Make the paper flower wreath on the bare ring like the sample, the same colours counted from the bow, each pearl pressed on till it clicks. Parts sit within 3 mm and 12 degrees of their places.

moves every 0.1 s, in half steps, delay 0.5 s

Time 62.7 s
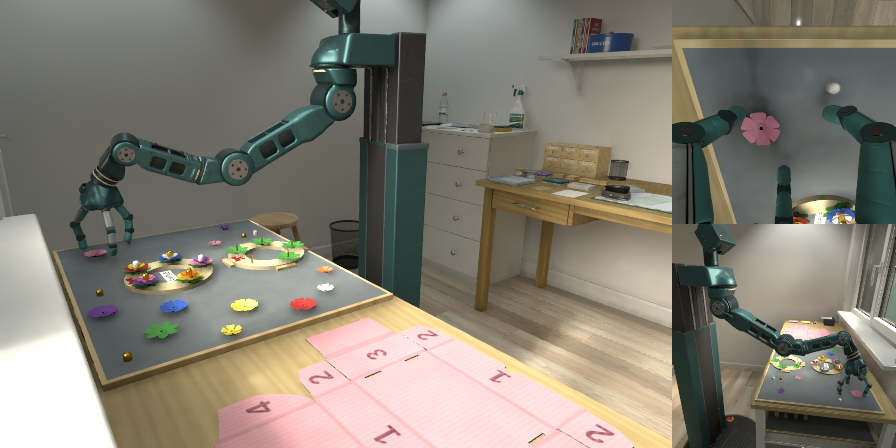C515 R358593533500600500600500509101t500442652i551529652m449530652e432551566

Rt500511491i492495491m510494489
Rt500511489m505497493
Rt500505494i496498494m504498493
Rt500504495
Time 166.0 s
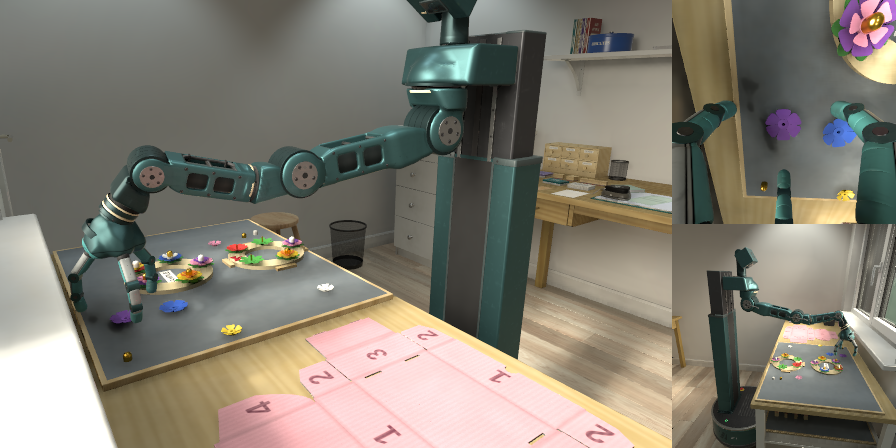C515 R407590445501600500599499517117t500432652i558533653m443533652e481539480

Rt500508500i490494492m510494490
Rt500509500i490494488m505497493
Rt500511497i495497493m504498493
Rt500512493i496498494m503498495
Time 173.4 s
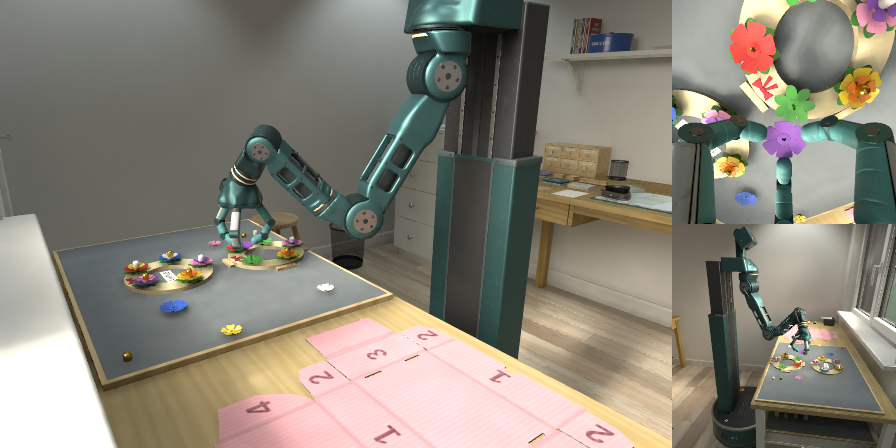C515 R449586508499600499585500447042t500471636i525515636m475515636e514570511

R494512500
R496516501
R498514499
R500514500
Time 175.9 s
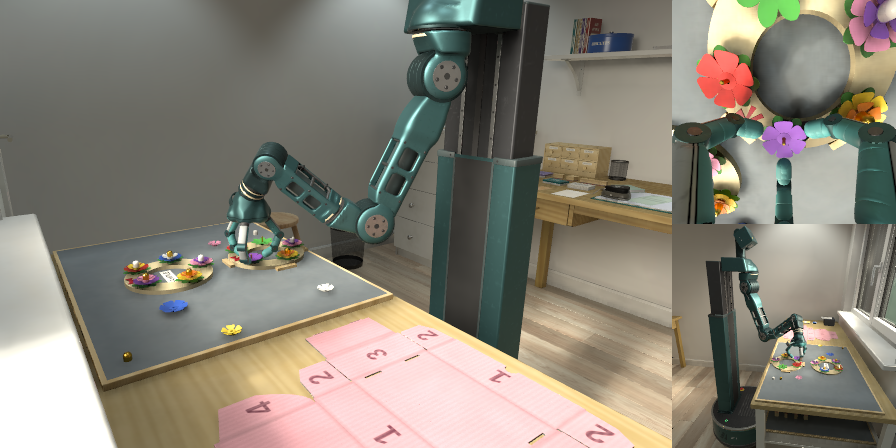C515 R451595512500600500582500443052t500466639i530517639m470517639e520573514

R455492402500462500500
R456492400500462500500
R455496402500462500500
R455500402497462501500
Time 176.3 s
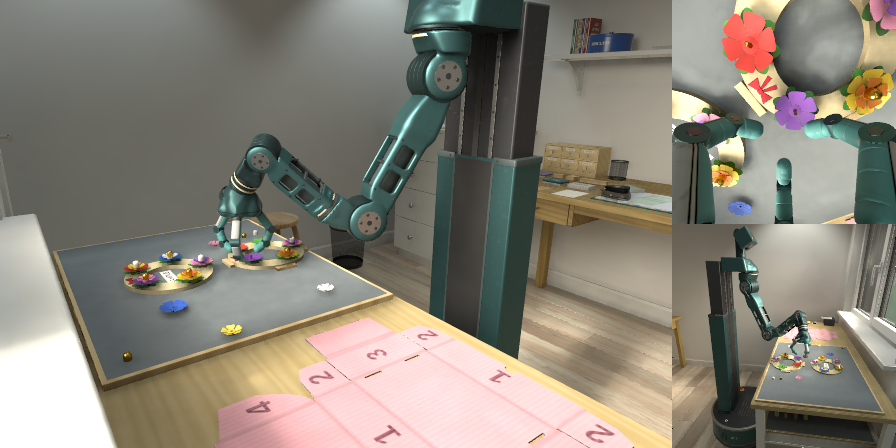C515 R447590503500600500588500453052t500466639i530517639m470517639e516571511

R455504402497462501500
R455508402497462501500
R462508415499466502500
R470506434499474502500
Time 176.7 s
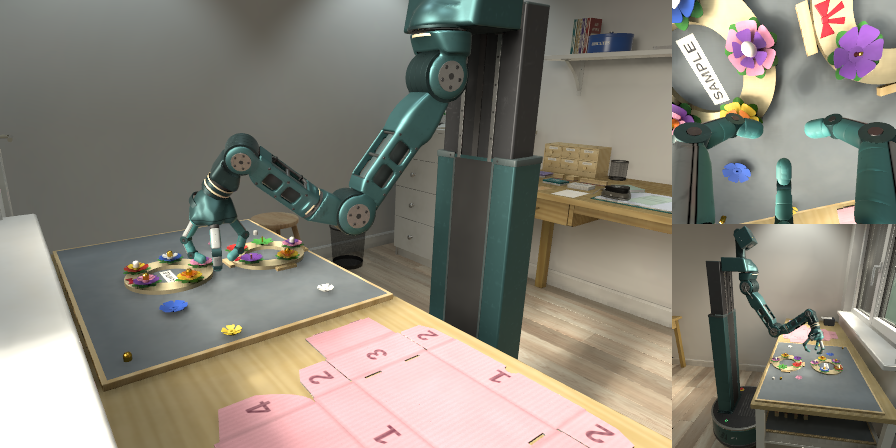C515 R438588483501600501598500479052t500466639i530517639m470517639e508564502

R480502458497484501500
R491500482497492501500
R499500497
hold
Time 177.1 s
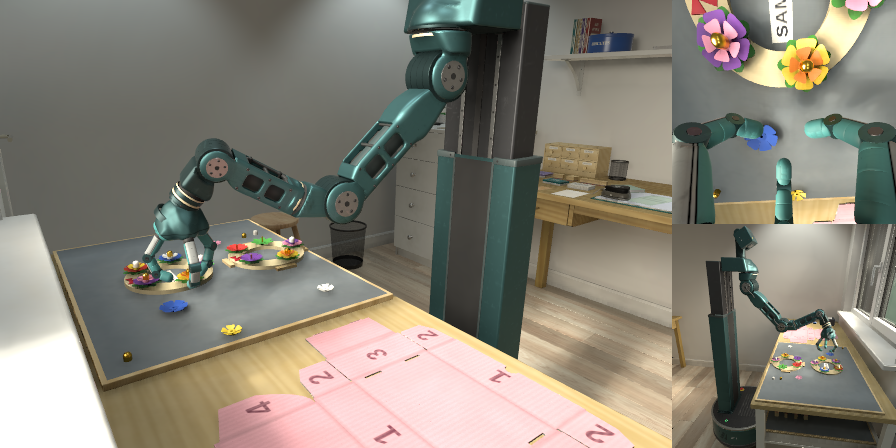C515 R428589463501600500600499506052t500466639i530517639m470517639e501556493

hold
R500516500
R502532501
R502536501
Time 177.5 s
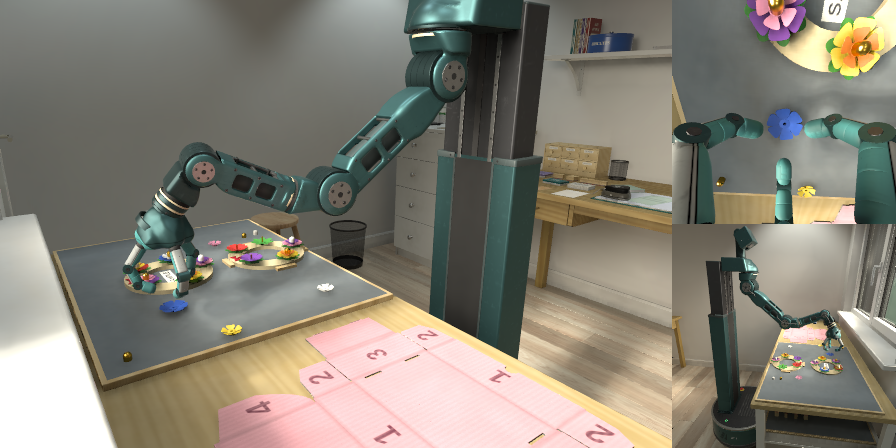C515 R425590455500600500599500517052t500466639i530517639m470517639e497550489

R502528501
R500520500
R500516500
R500510500
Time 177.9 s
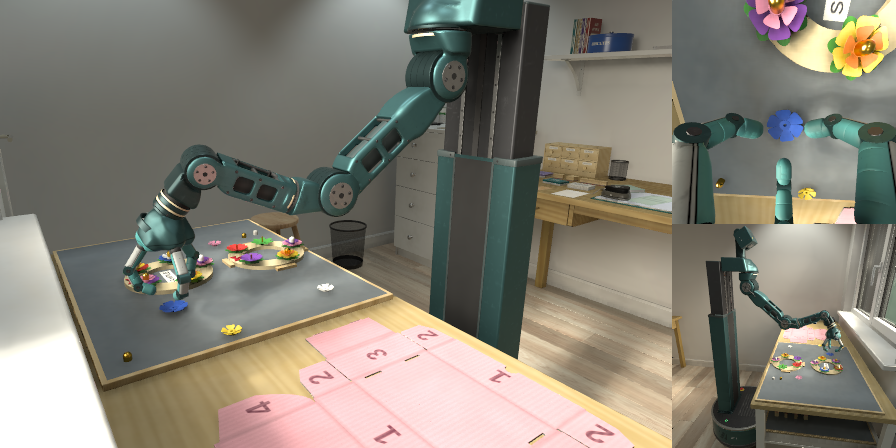C515 R425592455500600500599500516052t500466639i530517639m470517639e498551489

hold
hold
hold
Rt500506498i495497497m505497497
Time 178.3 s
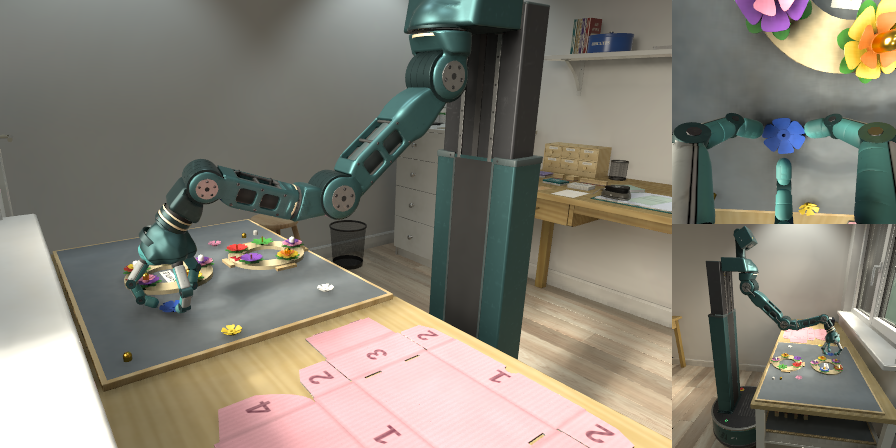C515 R425598455500600500599500516052t500466639i530517639m470517639e499552490

R500502500i491495497m509495497
hold
Rt500498500i499499499m501499499
Ri498499498m502499498
hold
R500500500
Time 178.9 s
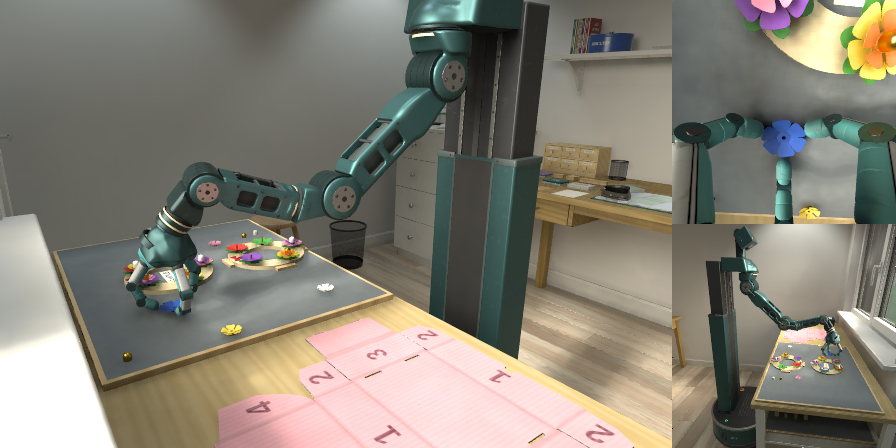C515 R425599455500600500599500516050t500467638i529517639m471517639e499553490

R499496502
R502484507
R503472516500504500500
R511462537500514500500
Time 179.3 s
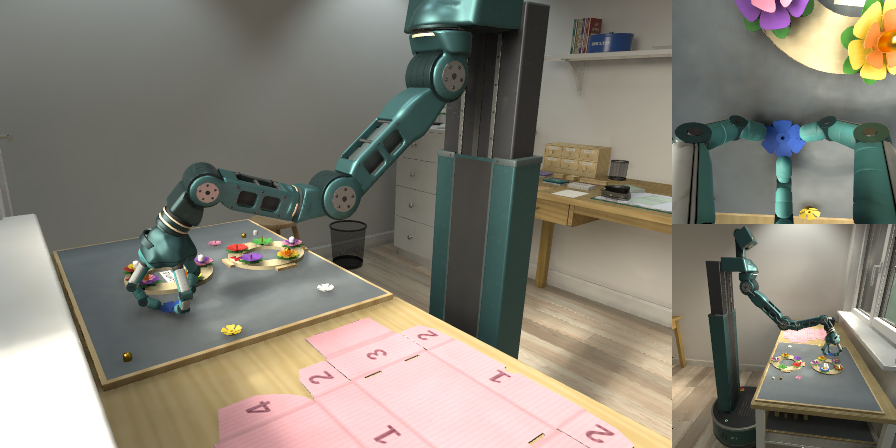C515 R425599455500600500599500516042t500469637i524514637m476514637e499553490

R518458562501522498500
R526462586501530498500
R528472597500534500500
R530486604500536500500
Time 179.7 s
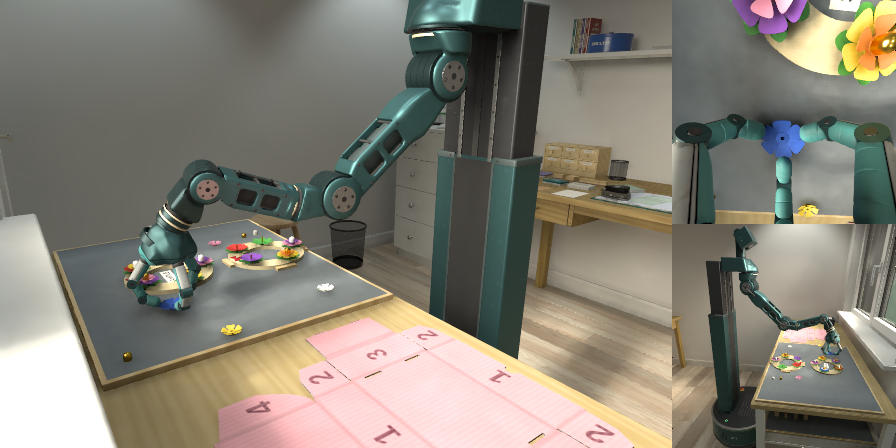C515 R425597456500600500599500516042t500468637i524514636m476514636e499553490

R532496606501536498500
R532500606501538498500
R532500606501538498500
R532500606501538498500
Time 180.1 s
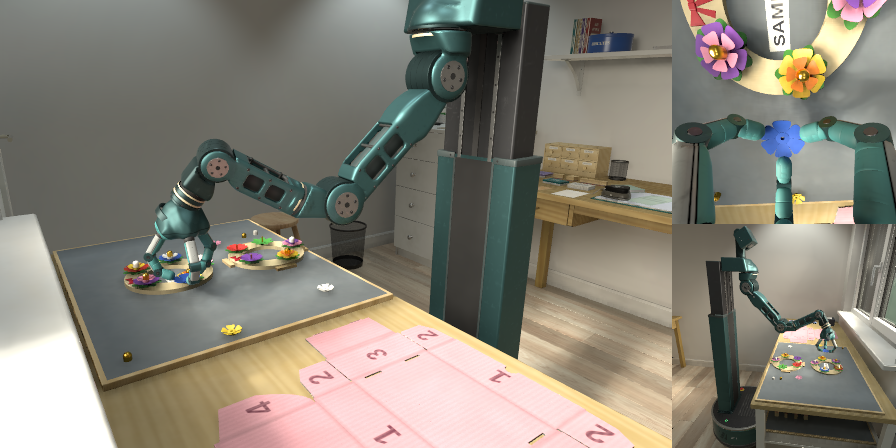C515 R429589470500600500600500499042t500468637i524514636m476514636e501557495

R530500606503536499500
R530500606503536499500
R530500606501536498500
R532500606500538500500
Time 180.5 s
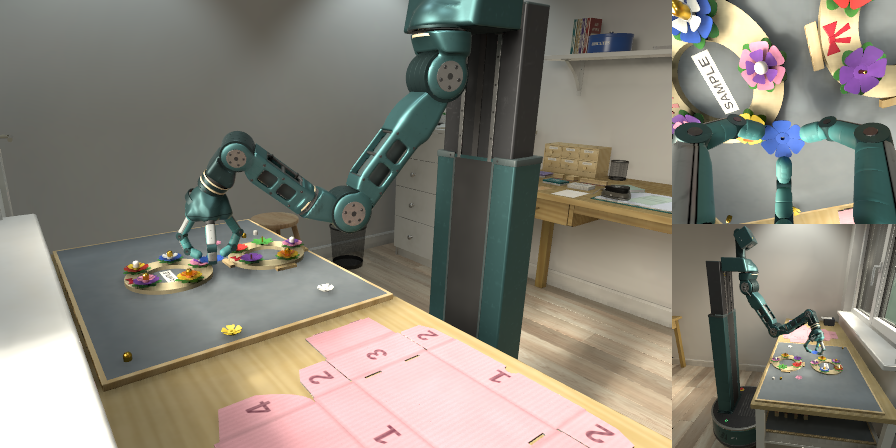C515 R436588492500600499596500473042t500468637i524514636m476514636e506564504

R532500606502538501500
R530500604503536499500
R530500599501534498500
R525500581500528500500
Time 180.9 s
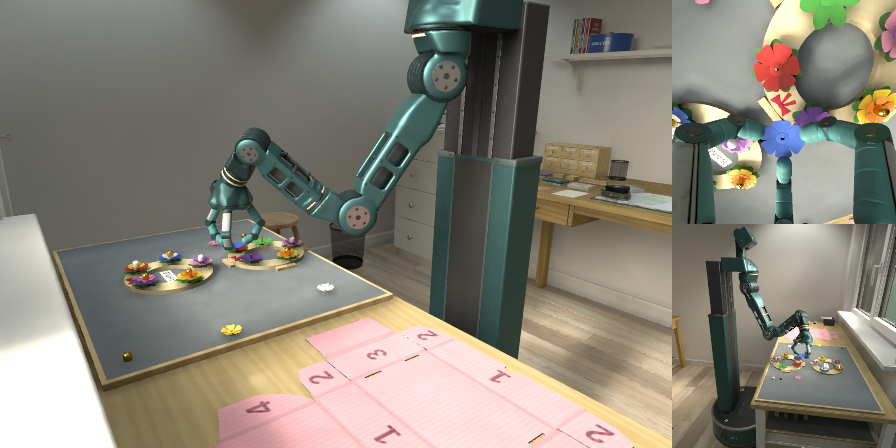C515 R443588514500600499586500448042t500468637i524514636m476514636e510568513

R518500558502520501500
R509498532503512499500
hold
R500500500
